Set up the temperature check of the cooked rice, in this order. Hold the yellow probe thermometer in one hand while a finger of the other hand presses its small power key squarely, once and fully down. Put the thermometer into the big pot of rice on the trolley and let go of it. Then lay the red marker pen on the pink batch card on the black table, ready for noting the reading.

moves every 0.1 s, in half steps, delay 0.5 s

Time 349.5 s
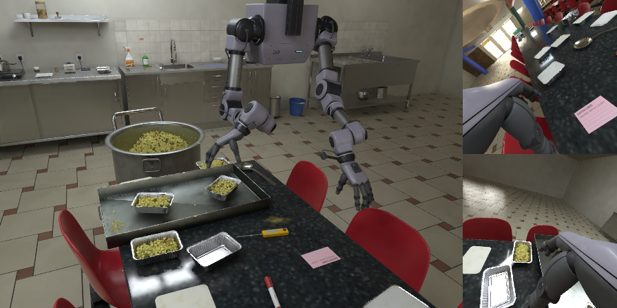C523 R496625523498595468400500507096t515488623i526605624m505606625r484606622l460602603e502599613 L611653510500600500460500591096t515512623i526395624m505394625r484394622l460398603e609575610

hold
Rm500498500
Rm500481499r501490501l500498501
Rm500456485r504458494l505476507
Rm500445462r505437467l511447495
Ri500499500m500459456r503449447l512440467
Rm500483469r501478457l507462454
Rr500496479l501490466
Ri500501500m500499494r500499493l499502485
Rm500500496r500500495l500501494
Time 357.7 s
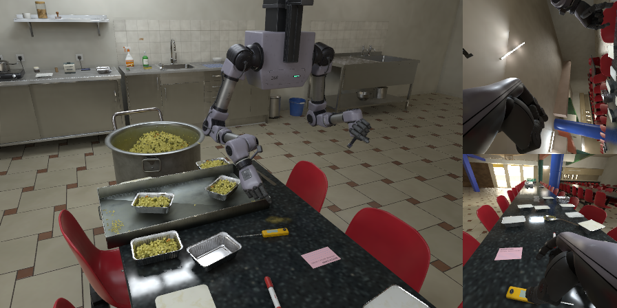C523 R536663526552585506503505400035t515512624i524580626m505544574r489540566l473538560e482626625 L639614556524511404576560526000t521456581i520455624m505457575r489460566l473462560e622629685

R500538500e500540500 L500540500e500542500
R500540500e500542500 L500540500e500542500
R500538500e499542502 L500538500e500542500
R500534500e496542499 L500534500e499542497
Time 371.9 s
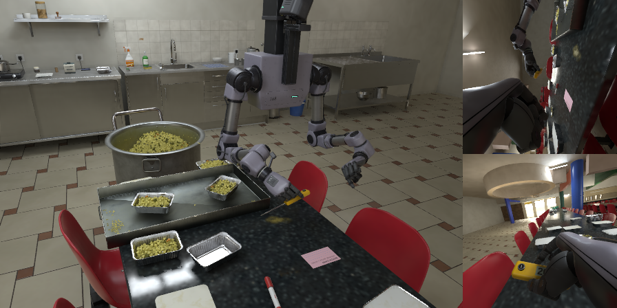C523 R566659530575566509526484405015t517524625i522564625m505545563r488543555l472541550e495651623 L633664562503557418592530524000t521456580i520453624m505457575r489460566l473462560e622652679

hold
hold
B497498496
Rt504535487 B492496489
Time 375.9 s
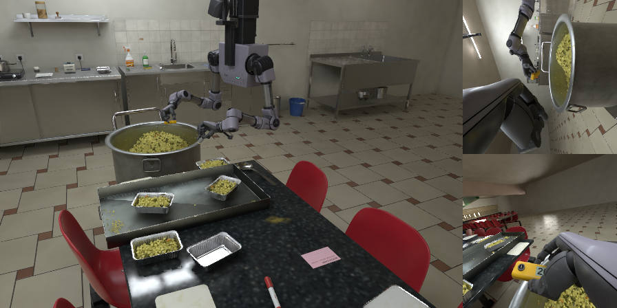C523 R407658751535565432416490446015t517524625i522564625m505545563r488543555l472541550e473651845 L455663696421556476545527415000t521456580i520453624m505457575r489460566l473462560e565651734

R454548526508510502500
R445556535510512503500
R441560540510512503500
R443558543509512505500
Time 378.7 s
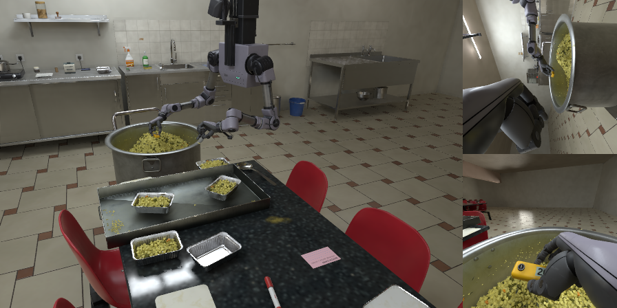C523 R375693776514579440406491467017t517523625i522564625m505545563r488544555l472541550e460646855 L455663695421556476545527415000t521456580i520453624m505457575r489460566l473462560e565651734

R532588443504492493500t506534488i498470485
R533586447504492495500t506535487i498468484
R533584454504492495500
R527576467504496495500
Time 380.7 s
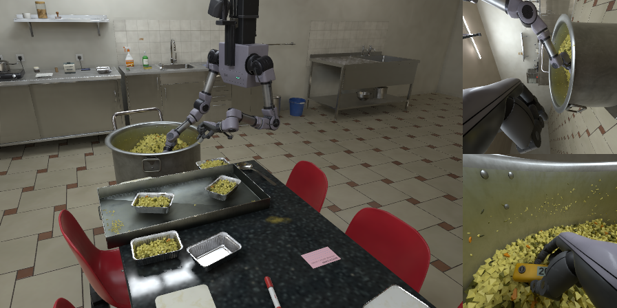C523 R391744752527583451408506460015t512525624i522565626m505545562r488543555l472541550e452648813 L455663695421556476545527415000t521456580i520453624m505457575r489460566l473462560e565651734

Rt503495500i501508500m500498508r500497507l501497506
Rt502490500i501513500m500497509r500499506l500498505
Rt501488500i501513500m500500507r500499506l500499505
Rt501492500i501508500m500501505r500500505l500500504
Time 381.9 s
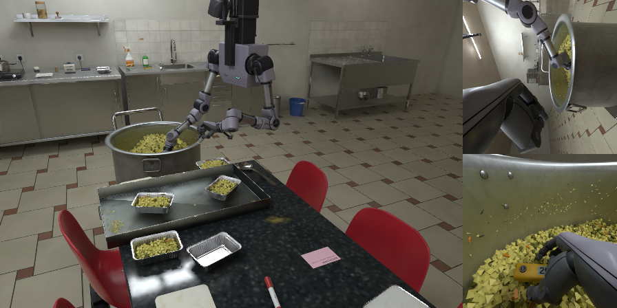C523 R391744752527583451408506460033t515514624i523579626m505544575r489540566l473538560e452648813 L455663695421556476545527415000t521456580i520453624m505457575r489460566l473462560e565651734

R499496497500498500500
R497486495498498499500
R494470494496498499500
R492452493496496499500
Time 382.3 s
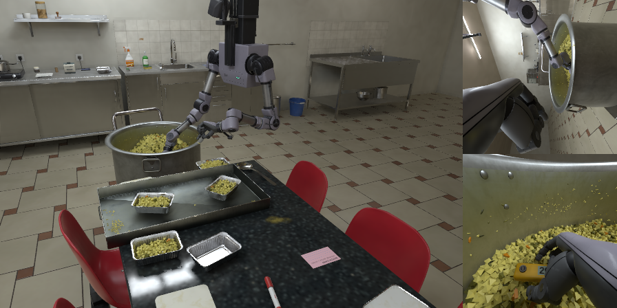C523 R391744752527583451408506460032t515514624i523579626m505544575r489540566l473538560e452648813 L455663695421556476545527415000t521456580i520453624m505457575r489460566l473462560e565651734

R485434500496496501500
R477414514496500501500
R473404532498504499500
R471404545501510498500
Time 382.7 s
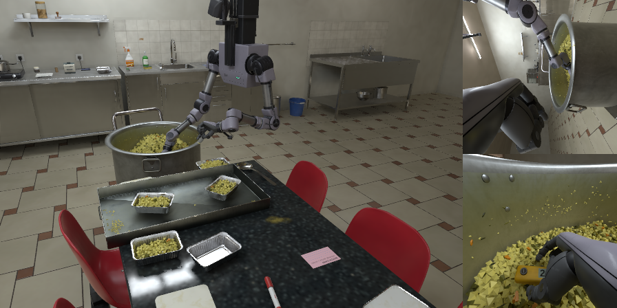C523 R390741751528582450409506459032t515514624i523579626m505544575r489540566l473538560e454649815 L455663695421556476545527415000t521456580i520453624m505457575r489460566l473462560e565651734

R470412556503514497500
R467416565504520493500
R466424569507524490500
R464434568508530488500
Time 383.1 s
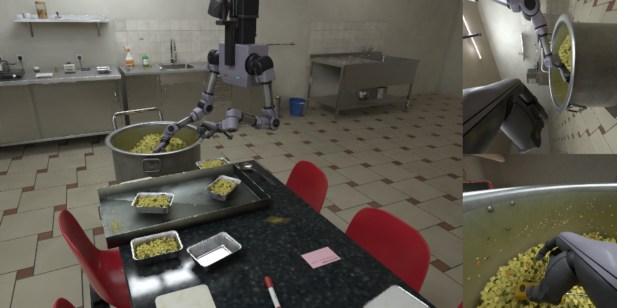C523 R386724754528581449409505459032t515514624i523579626m505544575r489540566l473538560e460651824 L455663695421556476545527415000t521456580i520453624m505457575r489460566l473462560e565651734

R463444566510534488500
R464454560510534487500
R466464554510534488500
R468468549509536490500
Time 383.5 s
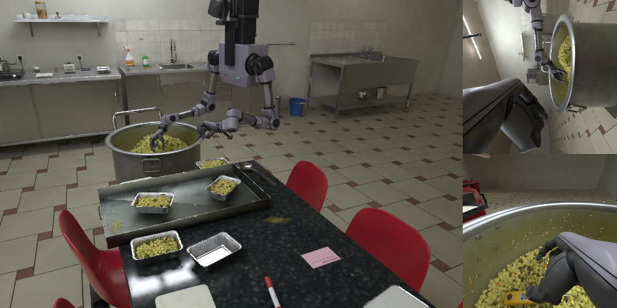C523 R379706767524582448405510472032t515514624i523579626m505544575r489540566l473538560e462651838 L455663695421556476545527415000t521456580i520453624m505457575r489460566l473462560e565651734

R471472545509536492500
R470474543509538492500
R470476541508538494500
R470474541509538499500
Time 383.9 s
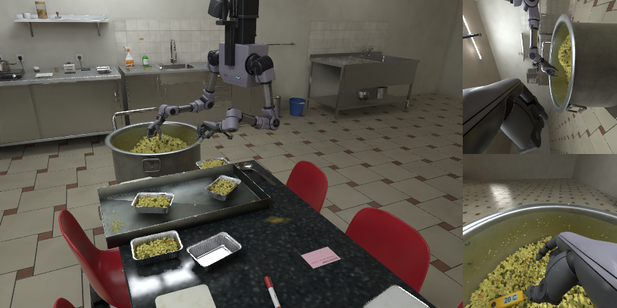C523 R371696780518584449402520498032t515514624i523579626m505544575r489540566l473538560e458648847 L455663695421556476545527415000t521456580i520453624m505457575r489460566l473462560e565651734

R472474542508538500500
R475476540506538500500
R475476538506536502500
R478474537505536504500
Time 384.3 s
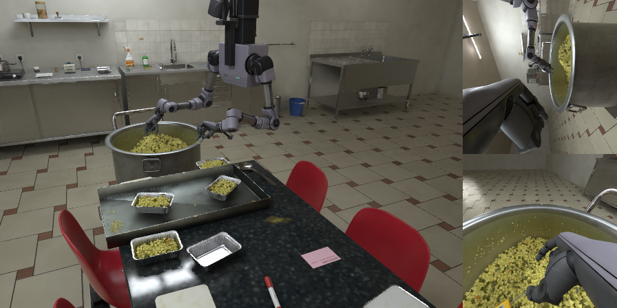C523 R365690790509586450407525526032t515514624i523579626m505544575r489540566l473538560e455646849 L455663695421556476545527415000t521456580i520453624m505457575r489460566l473462560e565651734

R478472537505538504500
R480472538505538506500
R480470538504538508500
R482470536503538509500
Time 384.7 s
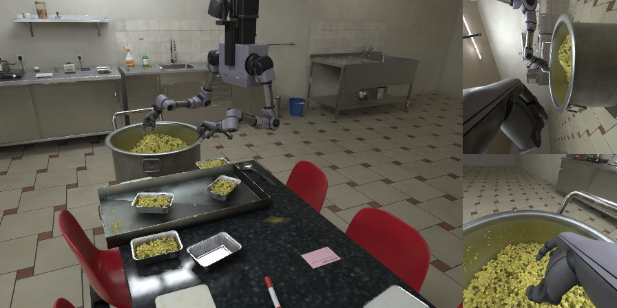C523 R359685799495588453417523551032t515514624i523579626m505544575r489540566l473538560e453645850 L455663695421556476545527415000t521456580i520453624m505457575r489460566l473462560e565651734

R485470535503536509500
R487470536501536511500
R487468536500536513500
R489466534502536513500
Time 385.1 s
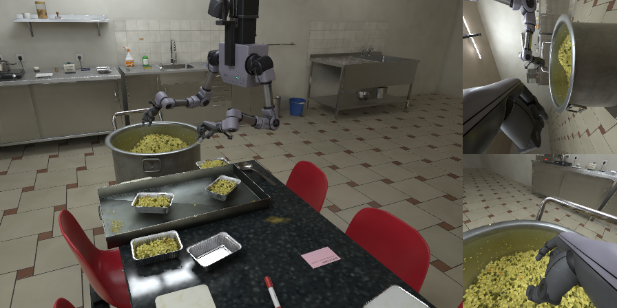C523 R354679807479589459434518573032t515514624i523579626m505544575r489540566l473538560e451645850 L455663695421556476545527415000t521456580i520453624m505457575r489460566l473462560e565651734

R490466532502536513500
R492468531502536515500
R496466534501536517500
R498464533501534517500
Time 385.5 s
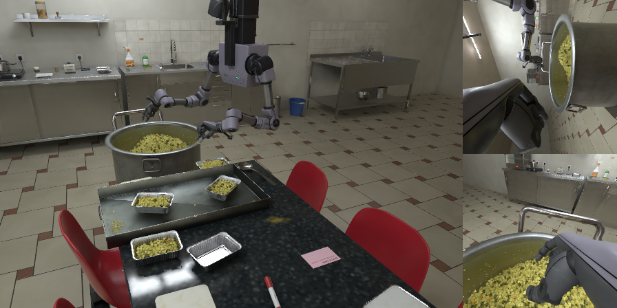C523 R350672815462587468455513588032t515514624i523579626m505544575r489540566l473538560e449644850 L455663695421556476545527415000t521456580i520453624m505457575r489460566l473462560e565651734

R499466529501532517500
R499472523500528515500
R500476519500524513500
R502482515501518509500
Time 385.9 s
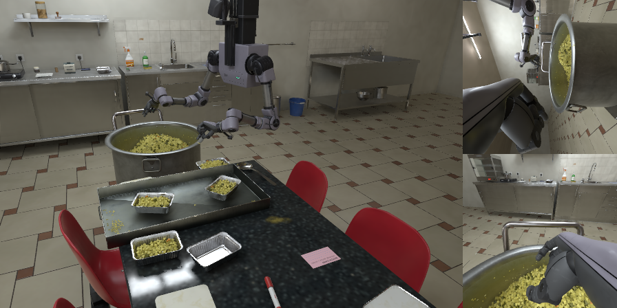C523 R348665823446582481478508597032t515514624i523579626m505544575r489540566l473538560e447644849 L455663695421556476545527415000t521456580i520453624m505457575r489460566l473462560e565651734

R501490509500510506500
R501494504
hold
R500500500
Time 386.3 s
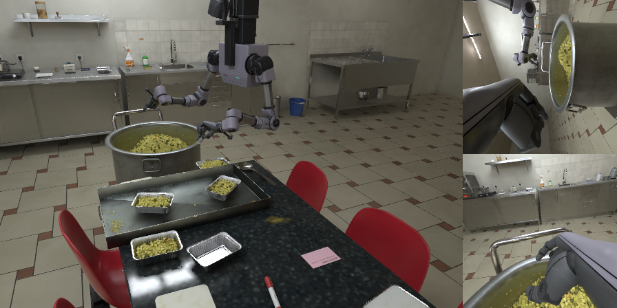C523 R348658829435576494498507600032t515514624i523579626m505544575r489540566l473538560e446644848 L455663695421556476545527415000t521456580i520453624m505457575r489460566l473462560e565651734

hold
B501501501
B504502506
B508504512
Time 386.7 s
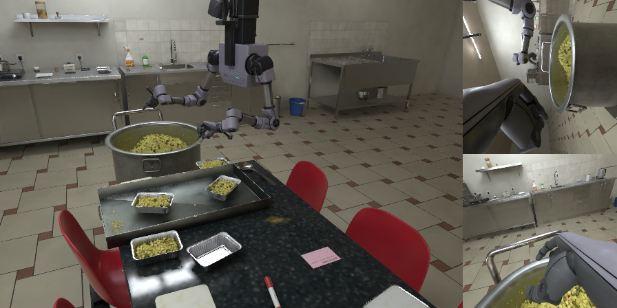C523 R348656830432574497503507600032t515514624i523579626m505544575r489540566l473538560e445644847 L455663695421556476545527415000t521456580i520453624m505457575r489460566l473462560e565651734

B513507520
B517510527
B521513534
B525516540
B529518546
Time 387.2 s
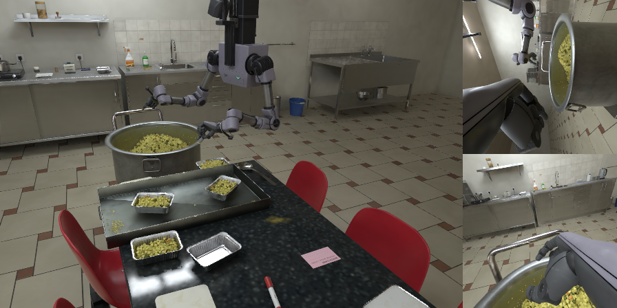C523 R347657826433574496501507600032t515514624i523579626m505544575r489540566l473538560e444644845 L456663693422556474547527416000t521456580i520453624m505457575r489460566l473462560e565651733

B533520552
B536522558
B539524563
B542527568
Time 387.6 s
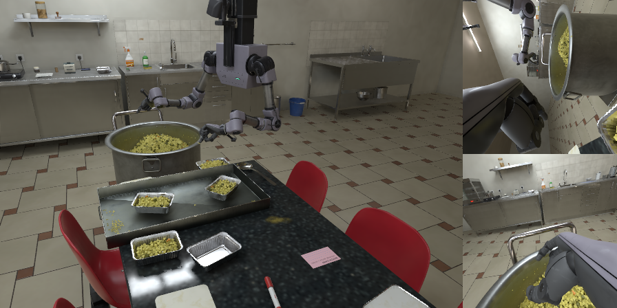C523 R341656800433574489491507599032t515514624i523579626m505544575r489540566l473538560e436644828 L462663678424556467555527421000t521456580i520453624m505457575r489460566l473462560e567651728

B544529572
B546530575
B549532580
B550532580
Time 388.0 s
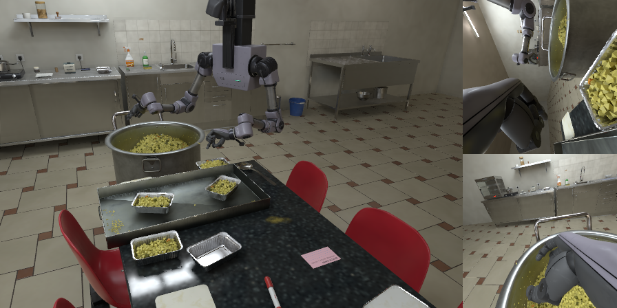C523 R336656753436574479475507597032t515514624i523579626m505544575r489540566l473538560e425644796 L476663653431556455567527431000t521456580i520453624m505457575r489460566l473462560e571651720

B552534584
B552535586
B552535587
B553535588
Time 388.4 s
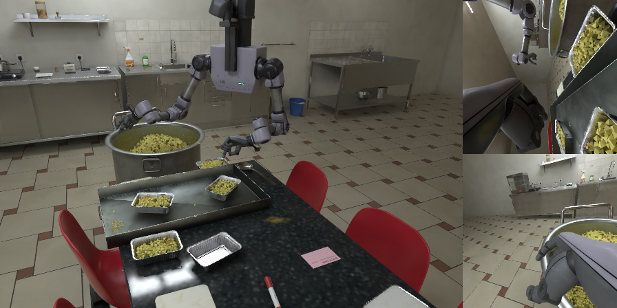C523 R342656691442574465455507589032t515514624i523579626m505544575r489540566l473538560e420644752 L501663624442556441580527447000t521456580i520453624m505457575r489460566l473462560e579651710

B552534585
B552534585
B553535585
B550533581
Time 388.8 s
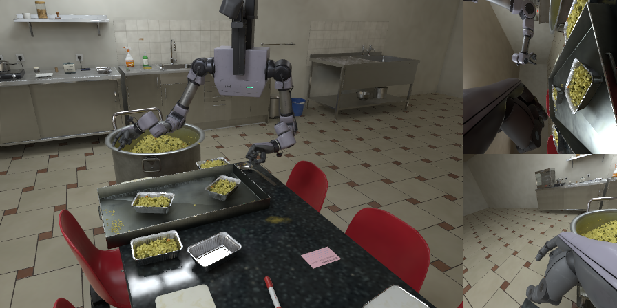C523 R365656623453574452434506575032t515514624i523579626m505544575r489540566l473538560e425644702 L536663598459556428591527469000t521456580i520453624m505457575r489460566l473462560e590651702

B550533581
B547531578
B545529574
B543528571
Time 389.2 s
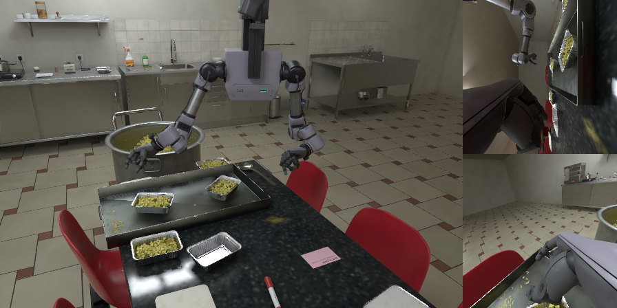C523 R405656564466574441417507556032t515514624i523579626m505544575r489540566l473538560e443644656 L576663582478556420596527493000t521456580i520453624m505457575r489460566l473462560e602651696

B541526566
B537523559
R497500503500500500500 B534521555
R497500501 B531518549
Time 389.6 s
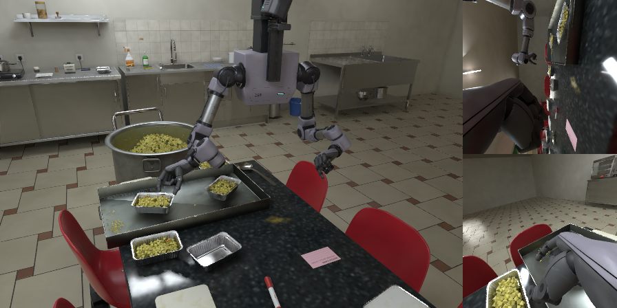C523 R453656520481574435407507536032t515514624i523579626m505544575r489540566l473538560e469644618 L616663577497556417595527515000t521456580i520453624m505457575r489460566l473462560e615651694

B528516543
B523514537
B518511530
B514509523
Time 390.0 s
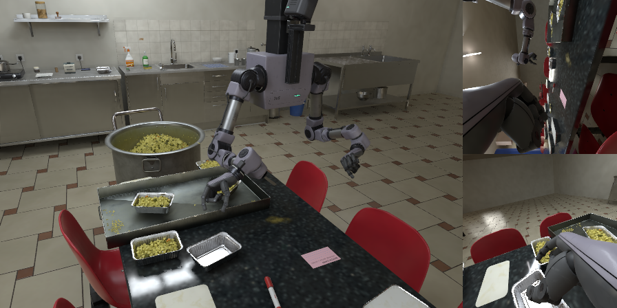C523 R497656494492574433402506518032t515514624i523579626m505544575r489540566l473538560e495644593 L647663579512556418591527532000t521456580i520453624m505457575r489460566l473462560e625651694

B511506516
B506503508
hold
hold
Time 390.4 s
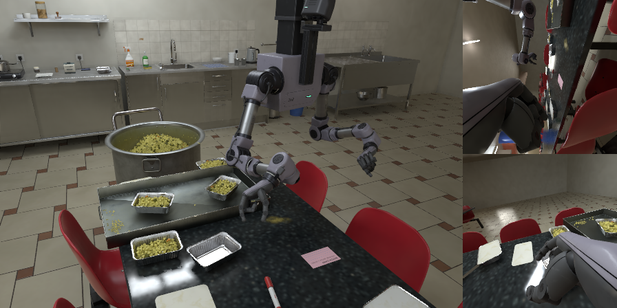C523 R526656482500574432400507507032t515514624i523579626m505544575r489540566l473538560e513644580 L666663584521556420587527542000t521456580i520453624m505457575r489460566l473462560e631651695

hold
hold
hold
hold
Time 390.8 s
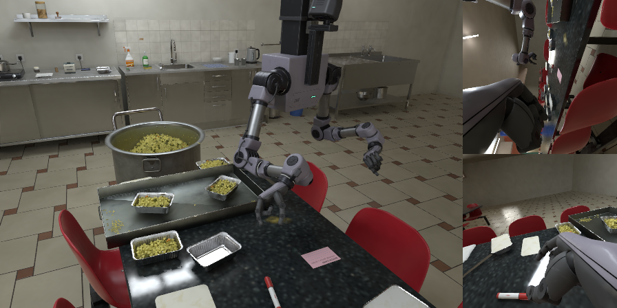C523 R535656479502574432400507504032t515514624i523579626m505544575r489540566l473538560e519644577 L671663585524556421585527544000t521456580i520453624m505457575r489460566l473462560e633651695

R499526491t500501500i500498500
R498554479t500503500i500496500m500500499
R496582474t501514499i499487498m500500497r500500498l500500498
R496598474t500501500i500499500m500500499r500499500l500499500
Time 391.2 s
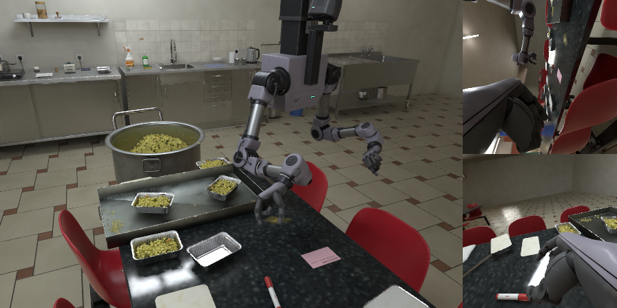C523 R534656479502574432400507504032t515514624i523579626m505544575r489540566l473538560e518644577 L670663585524556421585527544000t521456580i520453624m505457575r489460566l473462560e632651695

R495592482500498500500i500503500m500500501
R497572491r500500501l500500501
R497542497501498498500i500503500
hold
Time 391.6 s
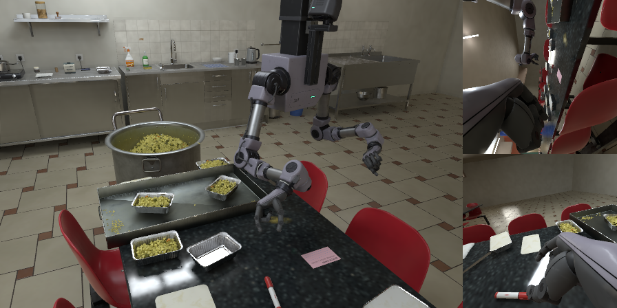C523 R534666476502574433400507504025t515519624i523573625m505544573r489541566l473538559e521644577 L671663585524556421585527545000t521456580i520453624m505457575r489460566l473462560e632651695

hold
hold
hold
hold
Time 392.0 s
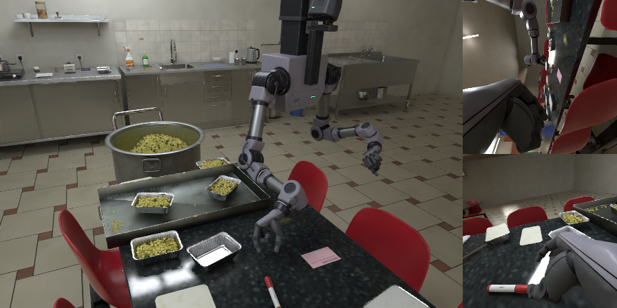C523 R533682473503574433400507503028t515517624i523576625m505544574r489540566l473537560e524646578 L671663585524556421585527545000t521456580i520453624m505457575r489460566l473462560e632651695

R498500499
hold
R498500499
hold
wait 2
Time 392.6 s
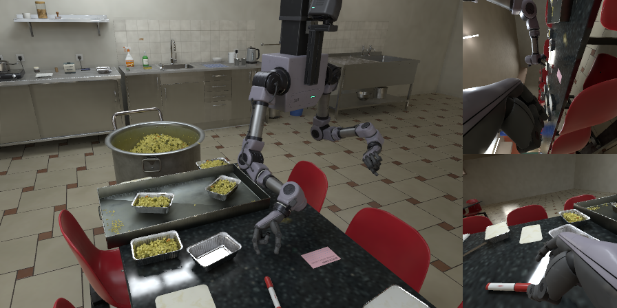C523 R533682473504574433400507503029t515516624i523577625m505544574r489540566l473538560e524646578 L670663585524556421585527544000t521456580i520453624m505457575r489460566l473462560e633651695

R502514482
R504532461
R505552443
R505566437
R503564449
R504550468
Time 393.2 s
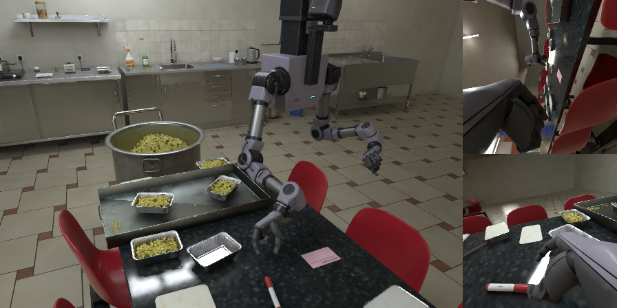C523 R532683472504574433400507503029t515516624i523577625m505544574r489540566l473538560e524645577 L670663585524556421585527545000t521456580i520453624m505457575r489460566l473462560e633651695

R501538484
R500532492
R501522496
R503516499
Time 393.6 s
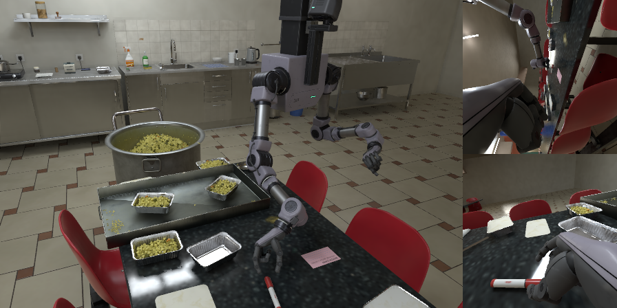C523 R533695460503574433400507503029t515516624i523577625m505544574r489540566l473538560e535642567 L671663585524556421585527545000t521456580i520453624m505457575r489460566l473462560e632651695

hold
hold
hold
hold
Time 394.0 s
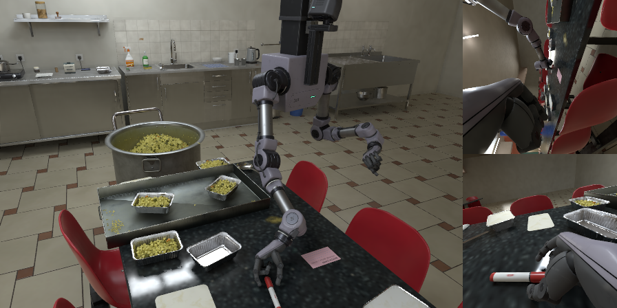C523 R533702457503574433400507503029t515516624i523577625m505544574r489540566l473538560e541639563 L670663585524556421585527545000t521456580i520453624m505457575r489460566l473462560e632651695

Rt500504500i500497500
Rt500506500i500496500
Ri500496500
Rt500504500i500496500
Rt500503500i500496500
Rt500503500i500496500
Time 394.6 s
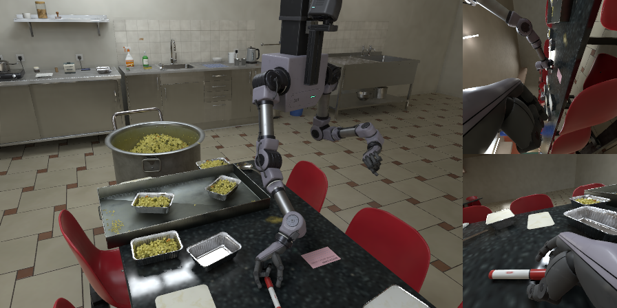C523 R534703457504574433400507503028t515517624i523576625m505544574r489540566l473538560e541639563 L670663585524556421585527544000t521456580i520453624m505457575r489460566l473462560e633651695

Rt500503500i500496500
Rt500504500i500496500
Rt500504500i500496500
Rt500504500i500496500
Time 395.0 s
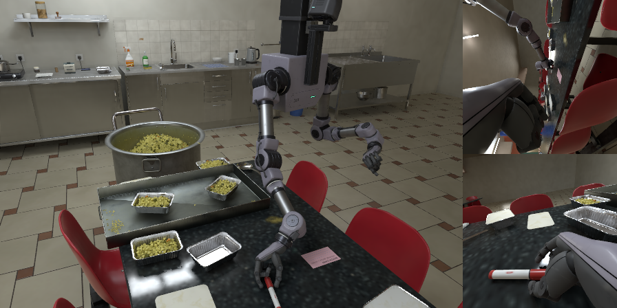C523 R534703457504574433400507503019t515523624i523571625m505544574r489540566l473538560e541639563 L670663585524556421585527544000t521456580i520453624m505457575r489460566l473462560e633651695

Rt500504500i500496500
Rt500504500i500496500
Rt500504500i500495500
Rt499500500i500499500
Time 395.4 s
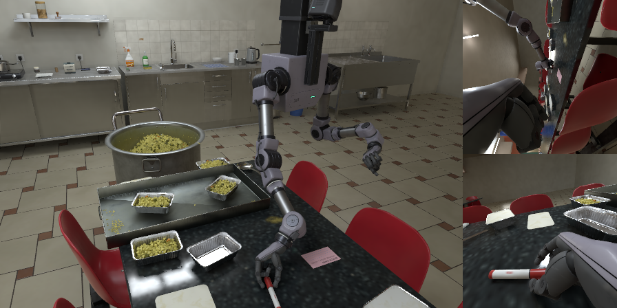C523 R534703457504574433400507503013t515527624i522566625m505544574r489540566l473538560e541639563 L670663585524556421585527544000t521456580i520453624m505457575r489460566l473462560e633651695

Rt500504498i499495498m500500499r500500499l500500499
Rt501508497i499492497m500500497r500500497l500500497
hold
Rt501508498m500500497r500500497l500500497
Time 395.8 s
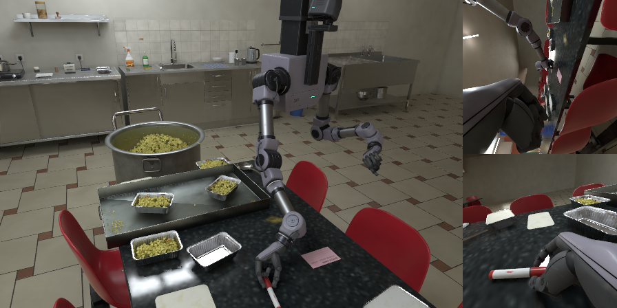C523 R534703457504574433400507503007t515531625i522562626m505544574r489540566l473538560e541639563 L670663585524556421585527544000t521456580i520453624m505457575r489460566l473462560e633651695

Rm500500497r500500497l500500498
Rm500500497l500500498
Rm500500497r500500497l500500498
R498496499
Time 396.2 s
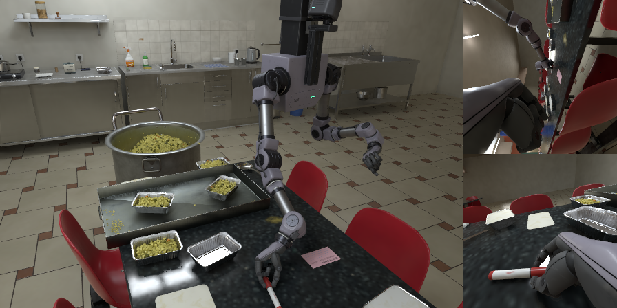C523 R534703457504574433400507503006t515531624i522561625m505544572r489540564l473538557e541639563 L670663585524556421585527544000t521456580i520453624m505457575r489460566l473462560e633651695

R498488499m500500497r500501497l500501498
R501476498500498500500
R504466499502494501500t502507499m500500497r500501498l500501498
R511466504506486500500
R522476509509474497500t502508498m500501498r500501498l500501499
R529486513512468495500
